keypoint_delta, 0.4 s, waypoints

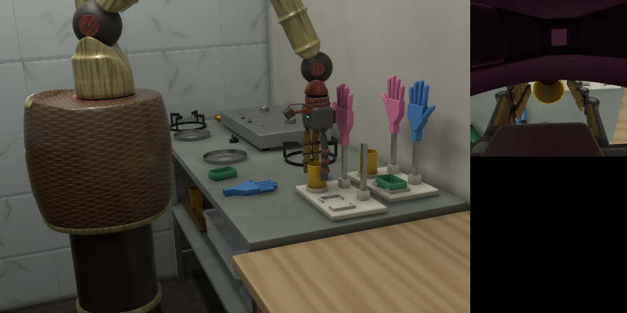R 204 425 1329, 0 100 0, 27 0 -96, 72. Base. Camera 1322, -1 27 96, 100 5 0

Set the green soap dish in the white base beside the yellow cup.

R493458502505501503507499495 B500500500
